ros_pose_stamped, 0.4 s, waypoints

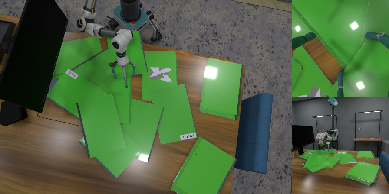R 585 -528 39, 38 -28 -88, -76 45 -47, 126, tips 0 -69 200, 60 35 200, -60 35 200. Base. Camera 1023 -750 1418, -18 17 -97, 67 74 1
pose: {position: {x: 0.5851, y: -0.5281, z: 0.0387}, orientation: {x: -0.475, y: 0.845, z: -0.224, w: 0.101}}
gripper: {position: 0.1259}
thumb: {thumb_x: 0.0000, thumb_y: -0.0692, thumb_z: 0.1996}
index: {index_x: 0.0602, index_y: 0.0345, index_z: 0.1996}
middle: {middle_x: -0.0601, middle_y: 0.0346, middle_z: 0.1996}
base: {forward: 0.0000, left: 0.0000, turn_left: 0.000}

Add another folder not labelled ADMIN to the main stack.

pose: {position: {x: 0.5649, y: -0.4994, z: 0.0659}, orientation: {x: -0.445, y: 0.855, z: -0.241, w: 0.118}}
gripper: {position: 0.1262}
thumb: {thumb_x: 0.0000, thumb_y: -0.0694, thumb_z: 0.1996}
index: {index_x: 0.0602, index_y: 0.0346, index_z: 0.1997}
middle: {middle_x: -0.0598, middle_y: 0.0351, middle_z: 0.1995}
base: {forward: 0.0000, left: 0.0001, turn_left: 0.000}
